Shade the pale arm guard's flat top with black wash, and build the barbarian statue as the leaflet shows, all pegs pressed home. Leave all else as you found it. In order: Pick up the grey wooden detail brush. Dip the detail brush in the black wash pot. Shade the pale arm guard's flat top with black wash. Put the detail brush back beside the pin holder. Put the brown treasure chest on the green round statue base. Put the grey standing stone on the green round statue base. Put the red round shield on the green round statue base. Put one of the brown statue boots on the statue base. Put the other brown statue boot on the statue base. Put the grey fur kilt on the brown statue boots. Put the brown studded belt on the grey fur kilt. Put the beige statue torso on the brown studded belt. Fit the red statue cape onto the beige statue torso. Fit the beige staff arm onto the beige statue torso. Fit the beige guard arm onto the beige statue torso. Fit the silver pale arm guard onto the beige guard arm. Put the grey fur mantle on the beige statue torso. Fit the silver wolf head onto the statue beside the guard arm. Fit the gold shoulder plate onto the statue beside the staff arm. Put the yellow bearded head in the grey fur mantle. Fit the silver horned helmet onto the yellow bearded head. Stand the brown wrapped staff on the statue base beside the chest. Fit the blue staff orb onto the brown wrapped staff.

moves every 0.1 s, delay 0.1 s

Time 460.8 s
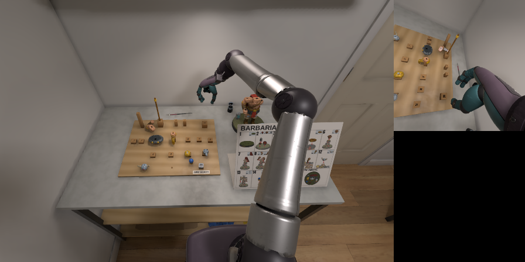C548 R502637422508600494407509535036t515521624i524572625m506573625r490540566l479539559e554572336

R447507489508477495500
R448506489509477495500
R448506489509477496500
R449506489509477497500
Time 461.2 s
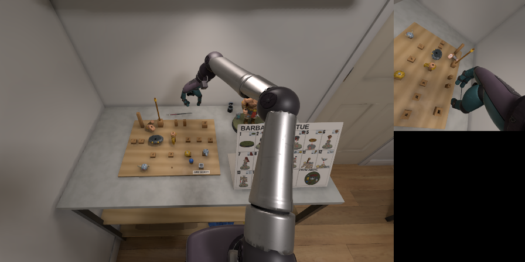C548 R486639420513599506402512513036t515521624i524572625m506573625r490540566l479539559e545573338

R449507490509477497500
R449507490509477498500
R449507489510477499500
R449506489510477500500
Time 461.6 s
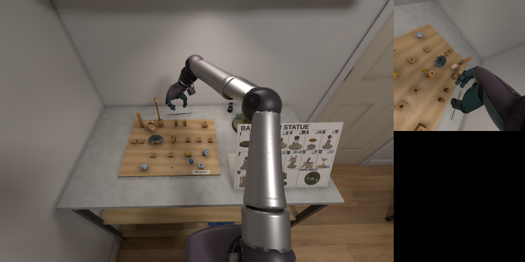C548 R469642417513597519402515487036t515521624i524572625m506573625r490540566l479539559e536576340

R450507489510477500500
R450507490510477500500
R450507490510477501500
R452512490510477502500
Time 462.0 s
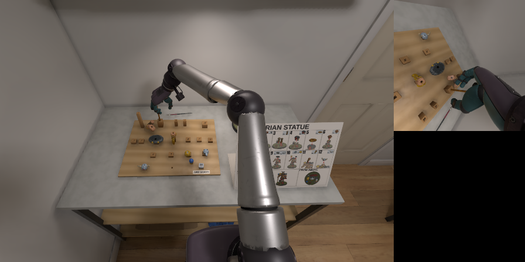C548 R449645414505594534410519461036t515521624i524572625m506573625r490540566l479539559e526580342

R456518492510477503500
R464529495510477503500
R475538499509477504500
R485544503509477504500
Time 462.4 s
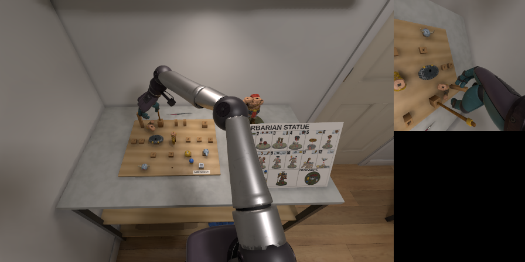C548 R437651412493590543421521443036t515521624i524572625m506573625r490540566l479539559e519589344

R494545504508479504500
R498539504507482504500
R500530503505487503500
R501519502503492502500
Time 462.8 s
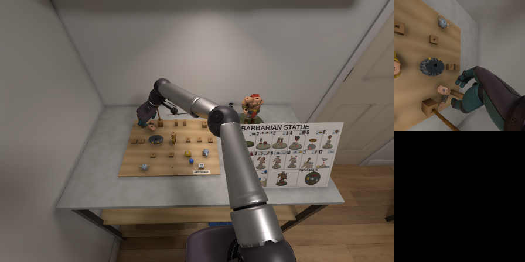C549 R436667411479585548434524429036t515521624i524572625m506573625r490540566l479539559e520601342

R500511501
R501506500501498501500
hold
R501501499
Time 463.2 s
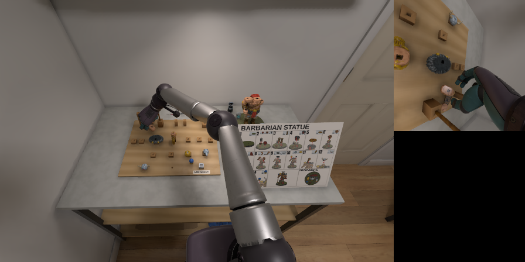C549 R436672412475584548438524426036t515521624i524572625m506573625r490540566l479539559e520604343

hold
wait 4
R502498499
R503498499
hold
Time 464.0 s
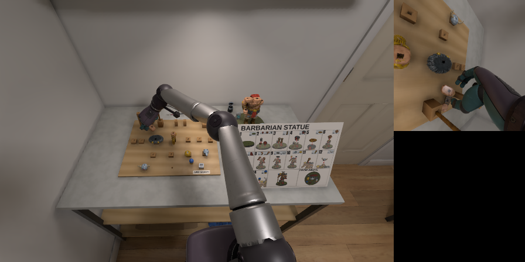C548 R433670415474584548439524424036t515521624i524572625m506573625r490540566l479539559e518602347

hold
hold
R501503500
R500507501
